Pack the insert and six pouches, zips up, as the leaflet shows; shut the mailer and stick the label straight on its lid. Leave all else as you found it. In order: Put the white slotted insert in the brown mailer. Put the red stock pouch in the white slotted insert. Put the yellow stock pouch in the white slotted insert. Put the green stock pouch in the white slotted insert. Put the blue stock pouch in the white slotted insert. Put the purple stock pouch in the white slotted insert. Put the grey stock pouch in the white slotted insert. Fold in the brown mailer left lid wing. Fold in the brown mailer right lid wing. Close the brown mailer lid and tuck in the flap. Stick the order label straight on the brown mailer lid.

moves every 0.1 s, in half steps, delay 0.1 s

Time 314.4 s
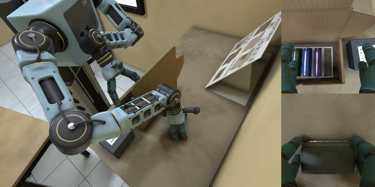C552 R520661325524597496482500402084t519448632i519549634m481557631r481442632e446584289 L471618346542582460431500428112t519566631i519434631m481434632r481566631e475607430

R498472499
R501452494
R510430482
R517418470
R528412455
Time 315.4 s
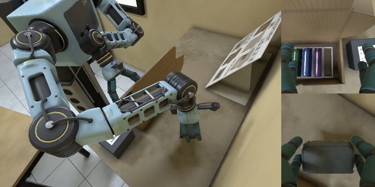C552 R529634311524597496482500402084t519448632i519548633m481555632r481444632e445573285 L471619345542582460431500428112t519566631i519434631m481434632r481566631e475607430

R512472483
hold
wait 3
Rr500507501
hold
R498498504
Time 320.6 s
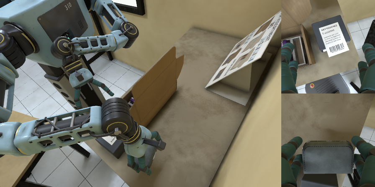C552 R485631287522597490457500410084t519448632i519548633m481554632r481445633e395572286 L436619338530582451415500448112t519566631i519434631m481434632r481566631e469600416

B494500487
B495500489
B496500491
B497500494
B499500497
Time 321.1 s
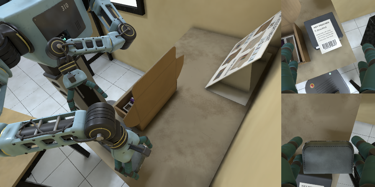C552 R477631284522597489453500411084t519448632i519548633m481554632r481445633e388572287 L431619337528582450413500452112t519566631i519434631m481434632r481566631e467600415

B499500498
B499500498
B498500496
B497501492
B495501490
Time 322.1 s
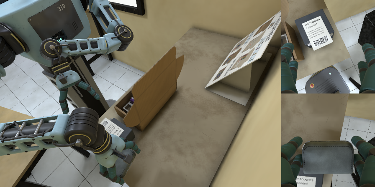C552 R465631282521597488448500415084t519448632i519548633m481554632r481445633e376572290 L422619337525582448410500457112t519566631i519434631m481434632r481566631e463600412

B492500483
B492501484
B493501485
B494500486
B494500487
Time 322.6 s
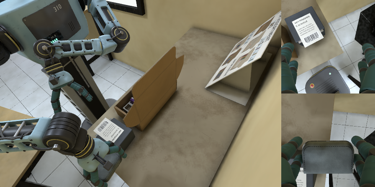C552 R454631280520597487443500418084t519448632i519548633m481554632r481445633e367572293 L415618337522582447407500462112t519566631i519434631m481434632r481566631e460600410

B495500489
B496500492
B497500495
hold
B499501498
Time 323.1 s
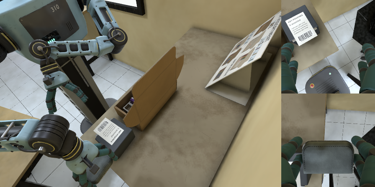C552 R447631279520597486440500420084t519448632i519548633m481554632r481445633e360572295 L410618338520582446406500466112t519566631i519434631m481434632r481566631e457600409

B498501496
B496500492
B495500488
B494500486
B493500485
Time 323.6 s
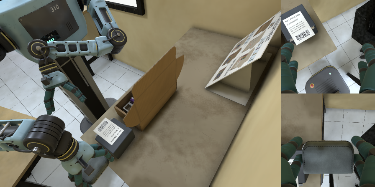C552 R442631278519597485438500421084t519448632i519548633m481554632r481445633e354572297 L406618338518582446405500468112t519566631i519434631m481434632r481566631e455600407

B492501485
B493501486
B495500488
B496500491
hold
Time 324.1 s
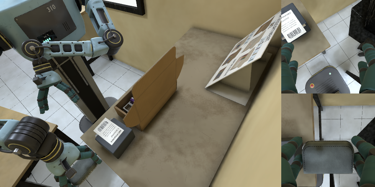C552 R432631278518597484434500425084t519448632i519548633m481554632r481445633e346572301 L399618340515582445404500473112t519566631i519434631m481434632r481566631e452600406

hold
hold
hold
hold
hold
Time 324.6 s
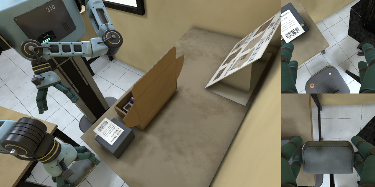C552 R431631277518597484434500425084t519448632i519548633m481554632r481445633e346572301 L399619339515582445404500474112t519566631i519434631m481434632r481566631e452600406

R498502504 L498502504
R501512503e502516501 L501514503e500514500
R501526503e502528501 L501526503e500528500
R501530503e502536501 L501532503e501534498
R499522502 L499524502e501526498
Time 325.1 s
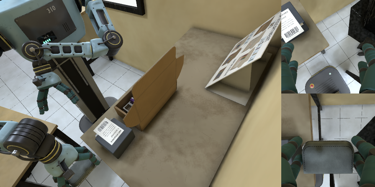C552 R431634277518597484434500425084t519448632i519548633m481554632r481445633e346576301 L399621340515582445404500474112t519566631i519434631m481434632r481566631e452604406

hold
hold
hold
hold
hold
hold
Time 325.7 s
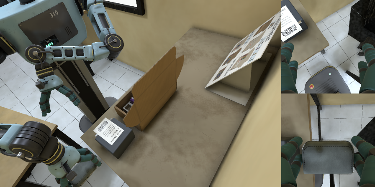C552 R431636277518597484434500425084t519448632i519548633m481554632r481445633e346578301 L399624340515582445404500474112t519566631i519434631m481434632r481566631e452605406

hold
hold
L500498504
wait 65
R504496515499496497500 L508492506499500502500t500494500i500506500m500506500r500494500
R509492530499490493500 L519482511498500504500t500488500i500512500m500512500r500488500
R516486553496480483500 L537466520499502508500t500488500i500512500r500488500
R521480572494474478500 L553454529498502510500t500489500i500511500m500510499r500489500
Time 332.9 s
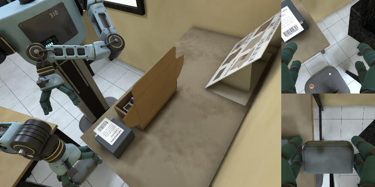C552 R432635281523596484438502422084t519448632i519548633m481554632r481445633e344578301 L401621341513582444403498474095t519555631i519444632m481444632r481556631e455606408

R526474587495468472500 L564446534498502514500t500489500i500511500m500510499r500489500
R528472597496464470500 L573442538498500514500t500489500i500511500m500510500r500489500
R531472600496462470500 L577442540497500516500t500489500i500511500m500511500r500489500e556502548
R530474602496460470500 L580444541497500516500t500489500i500511500m500511500r500489500e556500552
R533474601494460469500 L581448544497502516500t500489500i500511500m500511500r500489500
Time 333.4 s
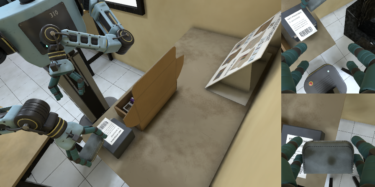C552 R438631298543589488458508410084t519448632i519548633m481554632r481445633e339578302 L414611347504582443404488475066t519540631i519458632m481457631r481542631e463607414

R533474601495460467500 L583450545497500518500t500495500i500511500m500511500r500490500
R532474603495460467500 L585454545497500518500t500495500i500505500m500505500r500495500
R532472603496462468500e497504501 L588458544497500518500i500504500m500505500r500496500
R533474601496462468500 L590464543496500520500t500496499i500505499m500505499r500495499
R533474601495460467500 L590470543495498522500t500499499i500501499m500501499r500499499
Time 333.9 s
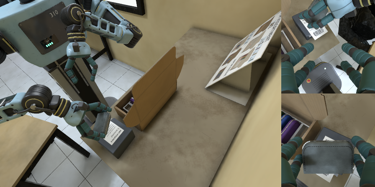C552 R447624321566575500489510401084t519448632i519548633m481554632r481445633e337580303 L434600356491580441407473477044t519530631i519469631m481469631r481531631e475609431

R533474601495460467500 L594476540494498524500i500501500m500501500r500499500
R533474601495460467500 L596484539493498525500t500501500r500501500
R532474599496462470500 L599494534493496527500
R531476596496462470500 L597504527492496529500
R526478581496468474500 L595514513492494529500
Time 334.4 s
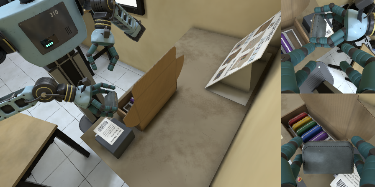C552 R455619342578559518519504402084t519448632i519548633m481554632r481445633e341584303 L454597363477574437414454477043t519530631i519470631m481470631r481530631e477612448

R520482565496474479500e525514502 L589524497489494530500
R512488542497484486500e518504499 L576536476489492530500
L561544459487492529500
R501498509500496496500 L544544449489492526500
L528540449489492519500
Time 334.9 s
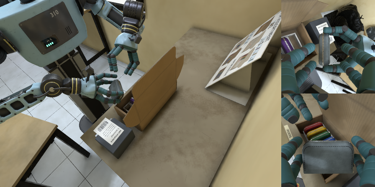C552 R458617350581552526531500405084t519448632i519548633m481554632r481445633e344585303 L469604357464563431428434478043t519530631i519470631m481470631r481530631e473617453

L515528461493494512500
L507516475495496507500
L501506487
hold
L498500499
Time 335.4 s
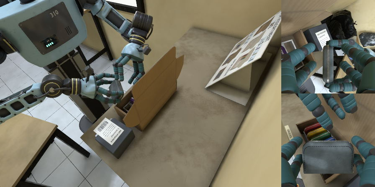C552 R458617350582551527531500405084t519448632i519548633m481554632r481445633e344585303 L471608352462558428433429478043t519530631i519470631m481470631r481530631e471619451

R499498502
hold
hold
hold
hold
L497498501
hold
R497500501
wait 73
L497500501
L491504501
L485512500
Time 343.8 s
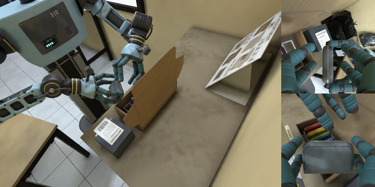C552 R458617350582551527531500405084t519448632i519548633m481554632r481445633e344585303 L471608351463558428432430478043t519530631i519470631m481470631r481530631e471619451

L474522495500498500500
L468530493t500495501i500507500m500506500r500494500
L466530492t500489501i500513500m500512500r500488500
L470528494t500488500i500513500m500512500r500488500
L478518495i500506500m500511500r500489500
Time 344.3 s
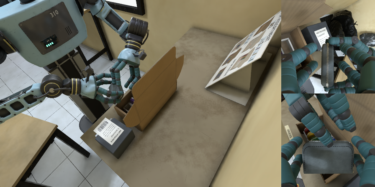C552 R458617350582551527531500405084t519448632i519548633m481554632r481445633e344585303 L466612350463558428433430478033t519525631i519476631m481475631r481525631e468621452

L486512498t500494500i500506500m500506500r500495500
Lt500498499i500504498m500504498r500497498
L496502500t500496498i500508497m500510496r500492497
Lt500496498i500508497m500512496r500490497
Lm500511496r500491497
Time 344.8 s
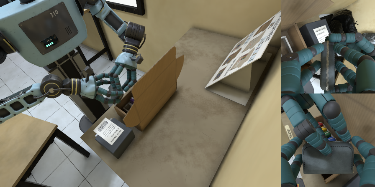C552 R457617350581552527531500405084t519448632i519548633m481554632r481445632e343585303 L463615349463558427433430478010t519514630i519488630m481481631r481519631e466622453

Rt500496500i500505500m500498501r500502501 Lr500491497
Rt500490499i500512499m500506500r500495500
Rt500487499i500516498m500511499r500491499
Ri500513498m500510499r500491499
Ri500508498r500494499
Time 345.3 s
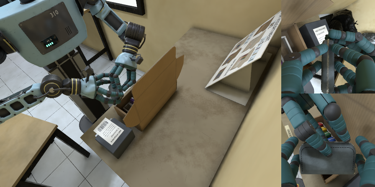C552 R458617350582551527531500405103t519439632i519558633m481560632r481439632e344585303 L463615349463558428433430478003t519512629i519492628m481482631r481518631e466622453

Rr500498500
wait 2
R497498503
R491494501
R478486495m500499500
R464476489t500506500i500494500m500493500r500506500 L499500502501498498500
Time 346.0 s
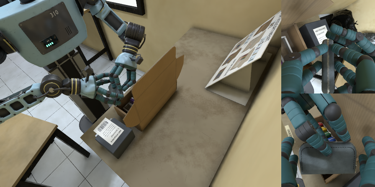C552 R457616350582551527531500405112t519434631i519566631m481567631r481434631e342585303 L463615349463558427433430478003t519512629i519492628m481482630r481518631e466622453

R453468482499500502500t500512500i500488500m500488500r500512500 L499502502506494492500
R450464479499498502500i500488500m500489500 L499506502509488484500
R461468474498496504500t500510499i500489499m500489499r500510499 L502508501515482476500
R475474472498494506500t500510499i500489499m500490499r500510499 L506510501520478469500
R490482467495492507500t500511500i500488500m500489500r500511500 L510510498523476466500
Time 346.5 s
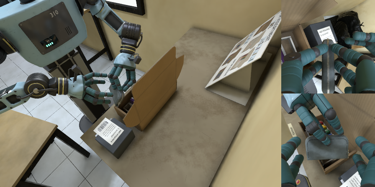C552 R448610346581553527532500405086t519449631i519551631m481552631r481447631e332578303 L464617349474565429428438469003t519512629i519492628m481482630r481518631e468621452

R497486466495492507500t500512500i500487500m500488500r500511500 L513510495524476465500
R503488468495492507500t500512500i500487500m500488500r500512500 L513512495524476465500
R505488469495492507500t500512500i500488500m500488500r500511500 L513516495523474462500
R506490470495492507500t500512500i500488500m500488500r500512500 L514520493523474462500
R509492469495492507500t500512500i500488500m500488500r500512500 L514528493524474465500
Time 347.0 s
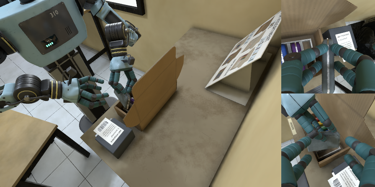C552 R448608339577557529537498407053t519466631i519535631m481537631r481462631e332575303 L467620348502578438423462449003t519512629i519492628m481483630r481518631e470619446

R512494468495492507500t500511500i500488500m500488500r500512500 L512536492524476465500
R513494469496492505500t500505500i500495500m500495500r500511500 L510546491523476466500
R515494470496492505500t500503500i500495500m500494500r500506500 L507548494520478469500
R514496471494492504500t500502499i500497499m500497499r500503499 L504544495516482474500e494494473
R516496472494494504500t500506499i500492498m500492498r500506498 L500532500510490482500
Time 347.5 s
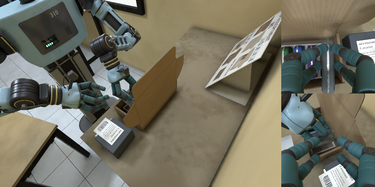C552 R450607332572562533543497410026t519479631i519522631m481523631r481478631e336574302 L471629346535583456428493431003t519512629i519492628m481483630r481518631e469616436

R516496472495494502500t500501500i500499500m500498500r500502500 L500518500
R518498473495494502500 L499508502502498496500
R518498473495492502500r500499501
R518498473495492502500e526496496
R518498473495492502500t500499500
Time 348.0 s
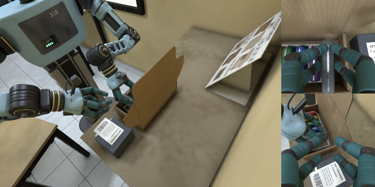C552 R454606325569564534548495412022t519481631i519519631m481520631r481480631e340575301 L471632346541582460431500428003t519512629i519492628m481483630r481518631e469616435

R520500474495492502500
R520500474495492502500
R522500475493492501500
R520500474493492501500
R521500476493492501500
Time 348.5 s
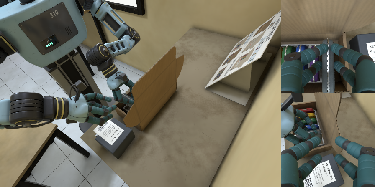C552 R458607319565567536554493416023t519480631i519520631m481520631r481480631e346575301 L471632346541582460431500428003t519512629i519492628m481483630r481518631e469616435

R519502476493492501500
R518502477494492499500
R516502478492490499500
R515502480492490499500
R513502484493492497500
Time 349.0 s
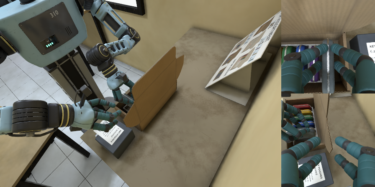C552 R462607313563569537559489420023t519480631i519520631m481520631r481480631e352575301 L471632346541582460431500428003t519512629i519492628m481483630r481518631e469616435

R509500489494494498500
R506500492494494498500
hold
hold
hold
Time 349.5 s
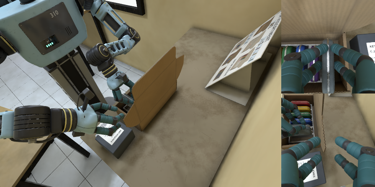C552 R464608311562569538563486424023t519480631i519520631m481520631r481480631e354576301 L471632346541582460431500428003t519512629i519492628m481483630r481518631e469616435

hold
L501504503
L501510503
L501524503498498499500
L501536503
L501546503
